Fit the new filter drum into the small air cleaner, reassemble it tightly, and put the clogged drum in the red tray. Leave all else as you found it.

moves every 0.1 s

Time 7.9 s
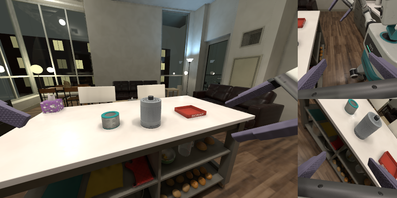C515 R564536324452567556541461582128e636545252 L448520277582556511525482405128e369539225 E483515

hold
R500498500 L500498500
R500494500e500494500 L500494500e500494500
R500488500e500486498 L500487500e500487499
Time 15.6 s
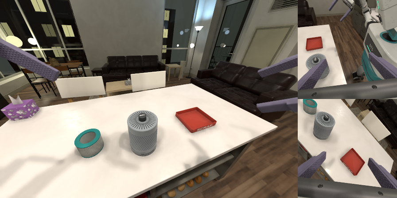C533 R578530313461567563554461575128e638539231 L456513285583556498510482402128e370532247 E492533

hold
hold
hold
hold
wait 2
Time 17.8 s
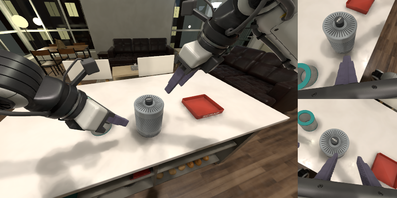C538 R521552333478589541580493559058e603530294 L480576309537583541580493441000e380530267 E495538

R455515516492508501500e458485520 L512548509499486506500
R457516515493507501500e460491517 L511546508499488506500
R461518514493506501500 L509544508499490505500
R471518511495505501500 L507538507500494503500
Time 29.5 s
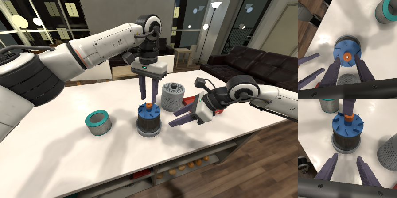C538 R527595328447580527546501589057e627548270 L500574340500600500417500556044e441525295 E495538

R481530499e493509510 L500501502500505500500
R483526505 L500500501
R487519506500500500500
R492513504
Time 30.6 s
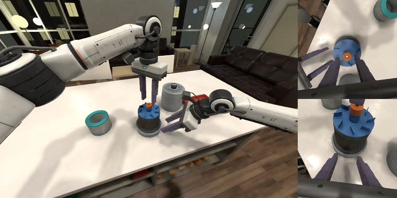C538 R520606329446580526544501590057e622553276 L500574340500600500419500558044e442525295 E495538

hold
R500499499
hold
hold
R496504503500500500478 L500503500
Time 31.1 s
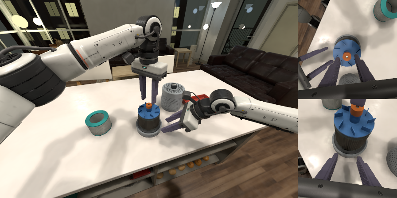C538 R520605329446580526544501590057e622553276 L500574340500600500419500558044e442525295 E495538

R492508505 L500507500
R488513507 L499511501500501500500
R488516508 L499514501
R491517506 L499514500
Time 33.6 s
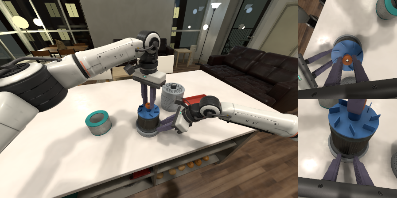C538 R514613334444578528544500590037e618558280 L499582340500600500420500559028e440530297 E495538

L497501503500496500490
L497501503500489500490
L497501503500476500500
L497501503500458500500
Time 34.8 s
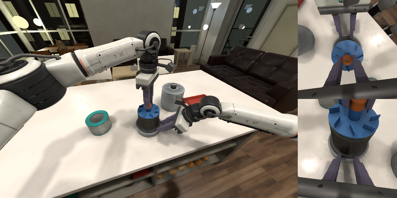C538 R514613334444578528544500590037e618558280 L499582340500600500474500403028e440528297 E495538

L497501503500443500500
L497501503500442500500
L497501503500442500500
L497501503500443500500
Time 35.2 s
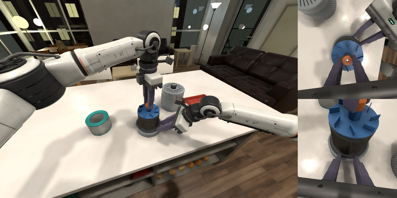C538 R514613334444578528544500590037e618558280 L499582340500600500556500417028e440528297 E495538

L497501503500443500500
L497501503500442500500
L497501503500442500500
L497501503500443500500
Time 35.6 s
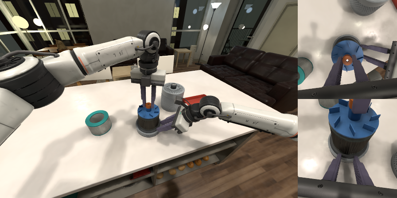C538 R514613334444578528544500590037e618558280 L499582340500600500599500488028e440527296 E495538

L497501503500443500500
L497501503500443501500
L497501503500442501500
L497501503500442501500
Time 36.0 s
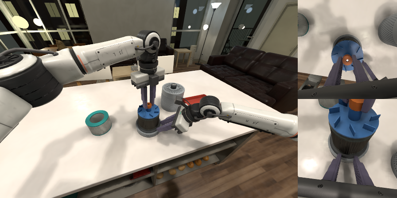C538 R514613334444578528544500590037e618558280 L499582340500600500574500567028e440526296 E495538

L497501503500443501500
L497501503500443501500
L497501503500443501500
L497501503500443501500
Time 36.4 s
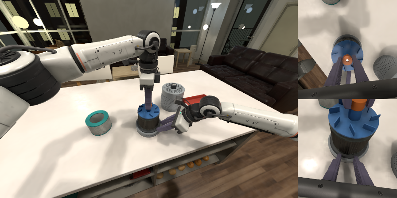C538 R514613334444578528544500590037e618558280 L499582340500600500499500600028e440524296 E495538

L497501503500453501500
L497501503500475501500
hold
hold
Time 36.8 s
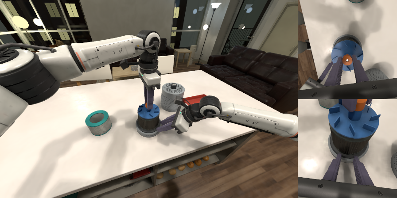C538 R514613334444578528544500590037e618558280 L499582340500600500468500595028e440524296 E495538

L497501503500499500510
hold
hold
hold
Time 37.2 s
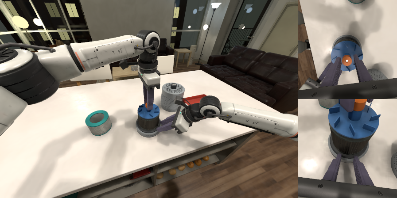C538 R515613334444578528544500590037e618558280 L499582341500600501467500594038e439523296 E495538

L499501502499501500500
R498508500499500499500 L500501502499507500500
R500502500500500500500 L500502502500516500500
R500500500 L499501501500532500500
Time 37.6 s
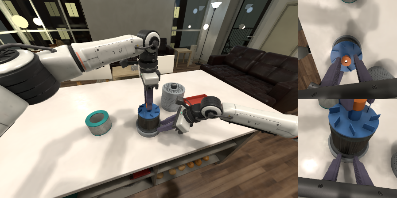C538 R515613333444578528544500590036e619558279 L499582340500600500485500599038e440523295 E495538

L500500500500546500500
L500501500500553500500
L500501500500555500500
L500500500500555500500
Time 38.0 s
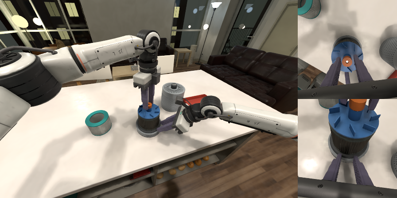C538 R515613333444578527544500590035e619558279 L499582340500600500560500580038e440525295 E495538

L500500500500555500500
L500501500500555500500
L500501500500555500500
L500500500500555500500
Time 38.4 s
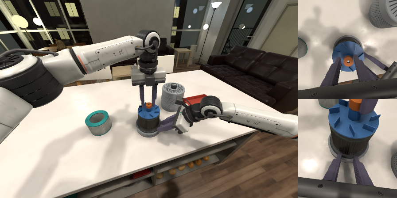C538 R515613333444578528544500590035e619558279 L499582340500600500600500510038e440526296 E495538

L500500500500555500500
L500501500500555500500
L500501500500555500500
L500500500500555500500
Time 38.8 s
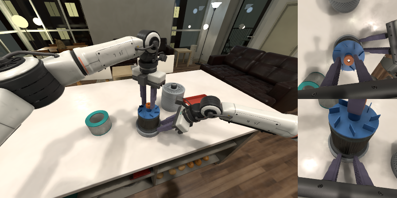C538 R515613333444578528544500590035e619558279 L499582340500600500574500433038e440527296 E495538

L500500500500555500500
L499500500500555500500
L499500500500555500500
L500500500500555500500
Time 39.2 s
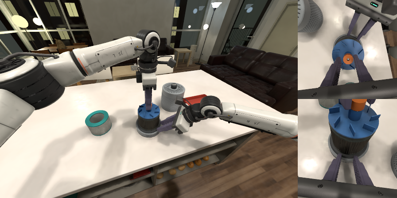C538 R515613333444578528544500590035e619558279 L499582340500600500500500400038e440528296 E495538

L500501500500555500500
L500501500499555500500
L500500501499555500500
L501500500500555500500
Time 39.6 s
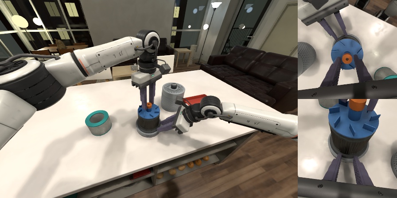C538 R515613333444578528544500590036e619558279 L499582341500600500426500433038e440528296 E495538

L500500500500552500500
L500500500500534500500
L500500500500513500500
hold
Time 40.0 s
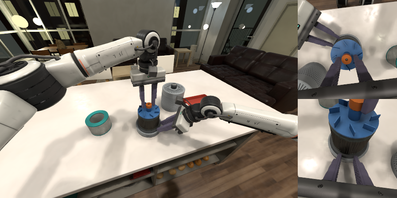C538 R515613333444578528544500590035e619558279 L499582340500600500405500468038e440529296 E495538

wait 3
L500500499
L501500498
hold
hold
L500500500500500500483
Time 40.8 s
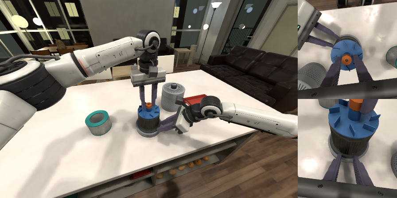C538 R515613333444578528544500590035e619558279 L499582340500600500405500467038e440529296 E495538

hold
hold
hold
L498500500500499501500
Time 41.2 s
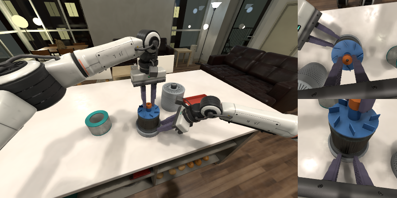C538 R515613333444578528544500590035e619558279 L500582340500600500405500468028e440529296 E495538

L498500500500494501491
L498500500500485500500
L498500500500470500500
L499500500500454500500
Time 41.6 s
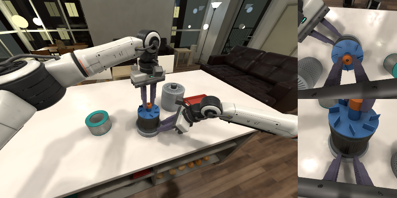C538 R515613333444578528544500590035e619558279 L499582340500600500416500446028e440528296 E495538

L499500500500446500500
L499500500500445500500
L499500500500445500500
L499500501500445500500
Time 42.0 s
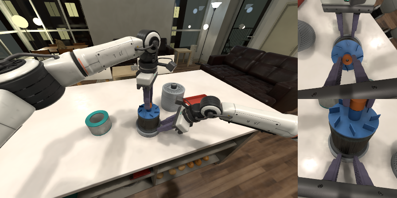C538 R515613333444578528544500590035e619558279 L499582340500600500482500402028e440528296 E495538

L499500501500445500500
L499500501500445500500
L499500501500445500500
L499500502500445500500
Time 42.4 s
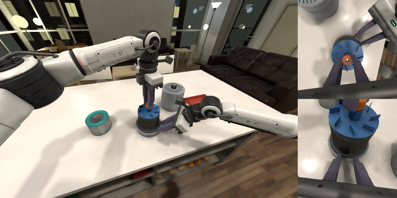C538 R515613333444578528544500590035e619558279 L499582340500600500560500420028e440527296 E495538

L499500502500444500500
L499500502500444500500
L499500502500445500500
L498500503500445500500
